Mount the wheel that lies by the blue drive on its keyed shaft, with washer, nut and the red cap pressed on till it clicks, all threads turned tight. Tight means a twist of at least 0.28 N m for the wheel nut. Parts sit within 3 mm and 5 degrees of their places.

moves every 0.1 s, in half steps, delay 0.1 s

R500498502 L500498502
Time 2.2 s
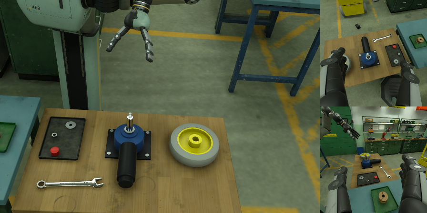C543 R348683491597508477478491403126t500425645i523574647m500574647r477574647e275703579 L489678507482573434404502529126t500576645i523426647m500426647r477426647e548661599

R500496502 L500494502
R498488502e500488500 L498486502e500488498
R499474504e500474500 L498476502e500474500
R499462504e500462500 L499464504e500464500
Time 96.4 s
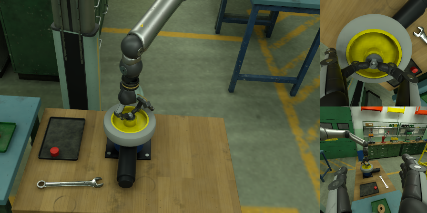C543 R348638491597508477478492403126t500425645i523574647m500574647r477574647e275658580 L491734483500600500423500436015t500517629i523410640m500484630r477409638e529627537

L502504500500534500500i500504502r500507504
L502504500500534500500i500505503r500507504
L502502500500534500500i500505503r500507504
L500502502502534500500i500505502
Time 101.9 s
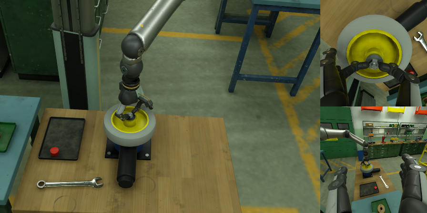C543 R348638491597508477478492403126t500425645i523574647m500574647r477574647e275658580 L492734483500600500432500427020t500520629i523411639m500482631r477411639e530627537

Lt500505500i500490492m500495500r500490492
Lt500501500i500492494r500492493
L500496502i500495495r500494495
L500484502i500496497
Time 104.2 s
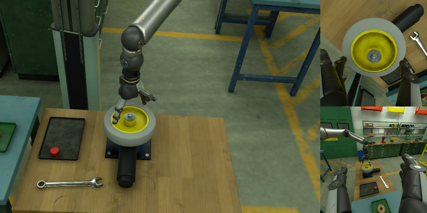C543 R348638491597508477478492403126t500425645i523574647m500574647r477574647e275658580 L492727483500600500432500427126t500575645i523398629m500426647r477397629e531625538

L473466496496510499500t500494500m500507500
L454456491489514496500t500491500m500510500
L435462487481518495500t500489499m500510499
L427478487475522494500t500491499m500510499
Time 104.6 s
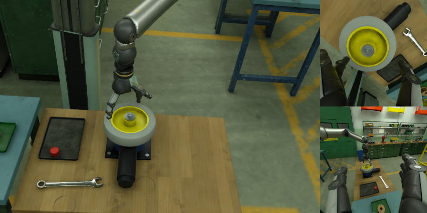C543 R348638491597508477478492403126t500425645i523574647m500574647r477574647e275658580 L485720481502600494426497432115t500568646i523398629m500435647r477397629e530623537

L427486485473522494500t500492499m500510499
L425494483473522496500t500494500m500511500
L416502480477526497500t500494500m500511500
L410510479484528498500t500493500m500512500e454504452
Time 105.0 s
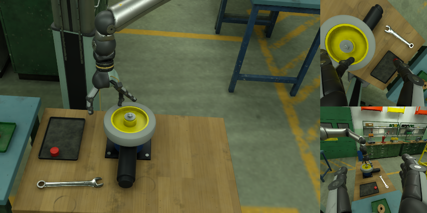C543 R348638491597508477478492403126t500425645i523574647m500574647r477574647e275658580 L468718477502597474416488448093t500559645i523398629m500447646r477397629e526623533

L410516477492528499500t500492500m500512500e445502445
L409522475496528499500t500492500m500512500e439510444
L412532477498528498500t500491500m500512500e435516447
L414542478498528498500t500491500m500506500e432518450
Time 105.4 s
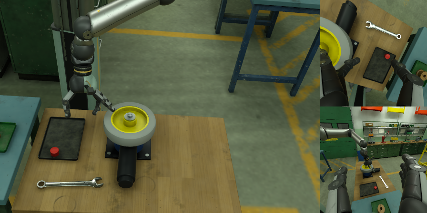C543 R348639490597508477478492403126t500425645i523574647m500574647r477574647e275658580 L447723472497595469406486467072t500551645i523398629m500461646r477397629e515624522

L420550480497528496500t500491500m500505500e424524455
L428560480499526490500t500491500m500504500
L439568483498524484500t500491500
L449574485497522480500t500490500
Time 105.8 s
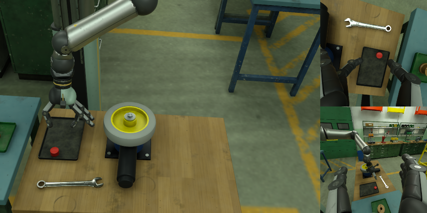C543 R348638491597508477478492403126t500425645i523574647m500574647r477574647e275658580 L430735468496595469401492487056t500542645i523398629m500468646r477397629e498629512

L462570489497520478500t500497499m500506499r500501501
L475566494495518481500t500489498i500502502m500520495r500504504
L483558496496516486500t500498500i500500499m500499500r500500501
L492550499499512490500t500496500m500501500
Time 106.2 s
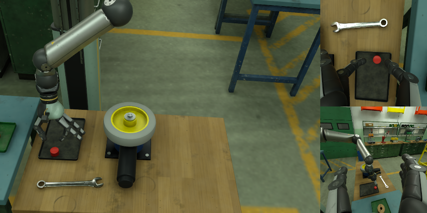C543 R348639490597507477478492403126t500425645i523574647m500574647r477574647e275658580 L422751466505594467400506502036t500533644i523398630m500479644r477399630e479638507

L498540500499506494500t500500501m500489503
L500530500i500496496m500494501r500498498
L502520502i500496496r500498498
L502510502i500496496
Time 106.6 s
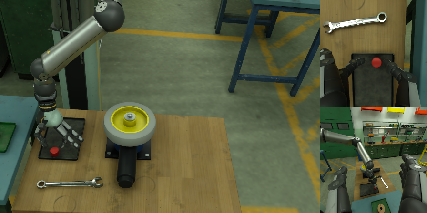C543 R348639491597508477478492403126t500425645i523574647m500574647r477574647e275658580 L421760466507594466401510506044t500532645i523401632m500471647r477399631e473643507

L502504502
hold
hold
Li500496496
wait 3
Li500496496
hold
L504498501
hold
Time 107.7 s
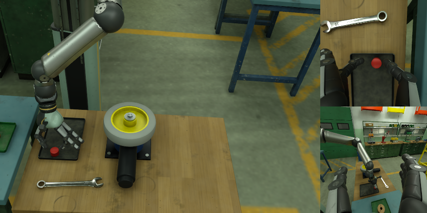C543 R348639491597507477478492403126t500425645i523574647m500574647r477574647e275658580 L421761466507594466401510506045t500532645i523402633m500469646r477399631e473644507

Li500494494
hold
Li500496496
L499500504500490500500i500496496
L499502506500480502500
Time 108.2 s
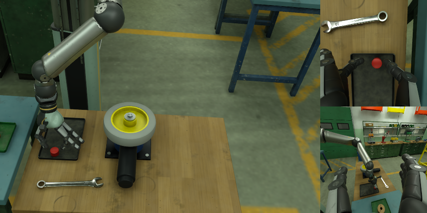C543 R348639491597508477478492403126t500425645i523574647m500574647r477574647e275658580 L421761466508594466401510505045t500532645i523401633m500469646r477399631e473644507

L497502509499472504500i500496496
L497502509499468504500
L495502509499466504500
L497504509499468504500
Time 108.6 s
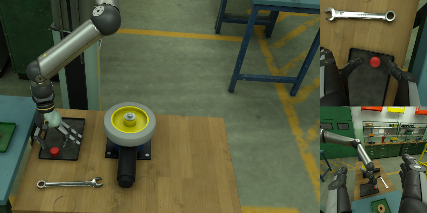C543 R348639491597508477478492403126t500425645i523574647m500574647r477574647e275658580 L421762467512594469402507483045t500532645i523402633m500469646r477399631e470647508

L497502507498470502500i500496496
L499504506498472502500
L499508504498480502500
L499516504500486500500
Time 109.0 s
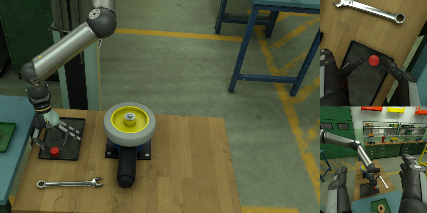C543 R348639491597507477478492403126t500425645i523574647m500574647r477574647e275658580 L420763468517594471408505462045t500532645i523402633m500469646r477399631e466651508

L501526504500492500500i500496496
L502530502
L502524500
L502514502
